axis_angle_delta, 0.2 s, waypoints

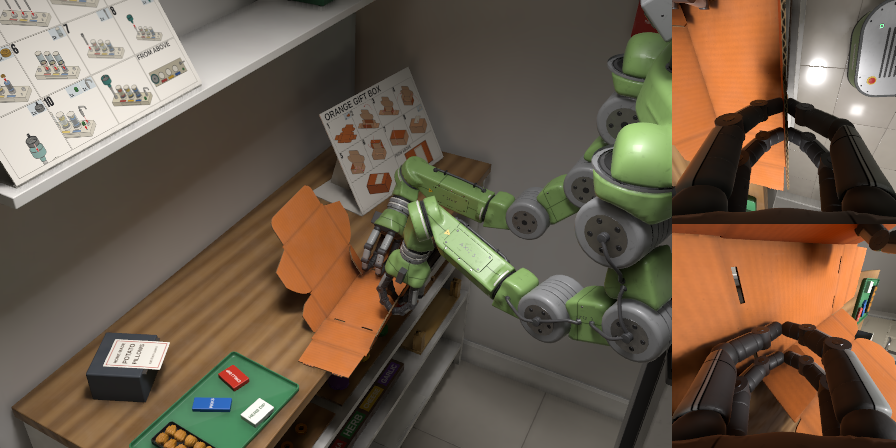R 577 -126 887, 16 72 -67, 10 67 74, 0, tips 19 -8 146, 18 5 146, -18 6 146, -18 -7 146. L 481 10 915, 22 -3 -97, -96 14 -23, 0, tips 18 6 146, 18 -6 146, -18 -4 145, -18 8 146. Base. Camera 180 1187 1961, 29 -77 -57, -94 -35 0

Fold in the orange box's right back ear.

right position: -1.0 -3.9 0.0; rotation: 0.66 -0.72 -0.22 0.2; thumb: 0.0 0.3 -0.1; index: 0.0 -0.4 -0.2; middle: 0.0 -0.3 -0.1; ring: 0.0 0.4 -0.2
left position: -0.1 -0.1 0.0; rotation: 0.08 0.12 -0.99 0.5; gripper: 0.0; thumb: 0.0 -2.5 -1.5; index: 0.0 4.1 -3.4; middle: 0.0 3.8 -3.2; ring: 0.1 -3.8 -2.5
base: 0.0 0.0 0.0
